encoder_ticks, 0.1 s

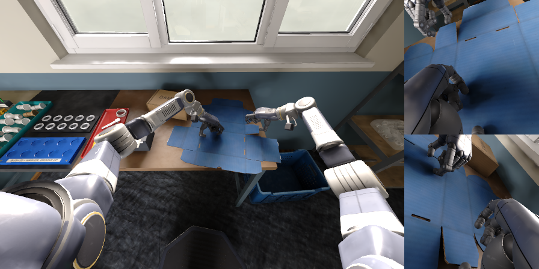R joints 26 66 -59 34 102 -71 -79, 654 -158 29, 8 23 -97, 31 92 25, 36, tips 14 11 111, 16 80 111, 6 44 74, -10 40 67, -21 39 60. L joints 20 66 -73 49 97 -69 -49, 575 47 2, -19 -6 -98, -33 94 0, 34, tips 16 -13 109, 15 -80 110, 6 -44 74, -10 -40 66, -21 -39 60. Torso joints 497. Base. Head 10 50. Camera 105 11 574, 63 11 -77, 17 -99 0
2343,2804,1381,2434,3207,1242,1144,36,14,11,111,16,80,111,6,44,74,-10,40,67,-21,39,60,2275,2803,1216,2602,3147,1267,1496,34,16,-13,109,15,-80,110,6,-44,74,-10,-40,66,-21,-39,60,497,0,0,2048,2161,2618

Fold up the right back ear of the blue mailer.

2334,2814,1383,2458,3202,1244,1182,20,16,15,109,16,80,111,6,44,74,-10,40,66,-21,39,60,2269,2787,1217,2582,3150,1274,1473,34,13,-14,112,14,-82,111,6,-44,74,-10,-40,66,-21,-39,60,496,0,0,2048,2160,2618
